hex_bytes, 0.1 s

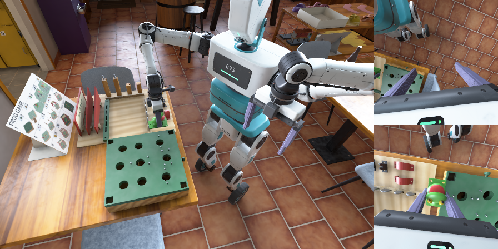R -135 810 787, 1 100 1, 23 0 -97, 54. L 265 521 440, 0 100 0, 65 0 -76, 128. Base. Camera 939, 2 73 69, 100 -2 0

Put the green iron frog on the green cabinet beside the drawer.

7778EC7AD800800800A89800800800800800800000800800800
